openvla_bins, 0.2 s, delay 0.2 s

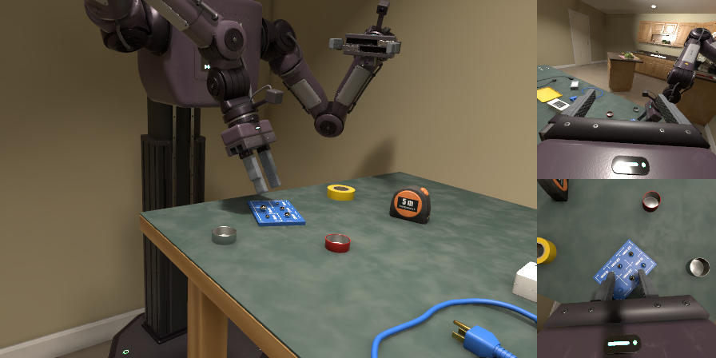R -1 10 792, 36 93 2, -50 21 -84, 41. L 194 -279 865, -42 28 -86, -90 -20 38, 110. Camera 1135, 6 -96 -26

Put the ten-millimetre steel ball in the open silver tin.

128 128 128 128 128 128 95 127 141 132 128 128 128 255
